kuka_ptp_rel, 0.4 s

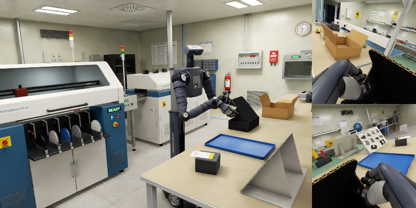R joints 18 18 -50 117 -41 -91 126, 538 -113 988, 80 23 -55, 37 -91 17, 0, tips 18 41 123, 22 56 126, 4 51 125, -12 49 120, -27 49 109. L joints 15 15 -46 117 -43 -88 123, 539 113 984, 80 -22 -56, -37 -92 -16, 0, tips 19 -42 124, 21 -58 127, 5 -51 125, -12 -46 120, -28 -49 110. Torso joints 762. Base. Camera 1191 -1885 1428, -63 75 -19, 77 64 -3

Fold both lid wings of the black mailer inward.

R: PTP_REL {A1 -2.43, A2 2.18, A3 -1.16, A4 -0.45, A5 -3.96, A6 2.89, A7 4.99}
R: SET_index({index_x 0.0, index_y -2.5, index_z -2.0})
R: SET_ring({ring_x 0.0, ring_y -1.7, ring_z 0.1})
L: PTP_REL {A1 -2.49, A2 1.87, A3 -1.22, A4 -0.55, A5 -4.09, A6 2.93, A7 4.98}
L: SET_thumb({thumb_x -1.0, thumb_y 0.5, thumb_z -0.1})
L: SET_index({index_x -0.6, index_y 4.0, index_z -3.4})
L: SET_ring({ring_x 0.0, ring_y 0.9, ring_z 0.0})
